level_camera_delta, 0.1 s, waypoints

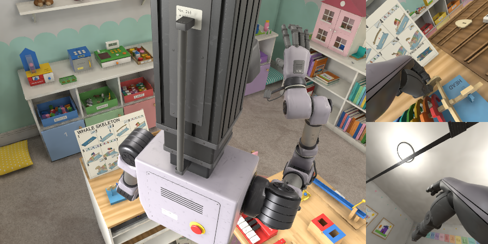R 334 423 916, -2 -4 100, 1 -100 -4, 96, tips 15 -12 123, 26 105 124, 5 106 125, -16 106 122, -40 102 103. L -173 1307 1174, 6 100 -4, 37 -6 -93, 1, tips 15 -39 125, 21 -56 125, 5 -55 125, -12 -43 55, -28 -41 50. Base. Camera 1388, 1 64 77, 100 -2 0

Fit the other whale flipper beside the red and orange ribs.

R500501500499500501500t500500500i500500500r500500500 L501505498499500500499t501488496i499506498m500506497r500500500l500501501 B500500500
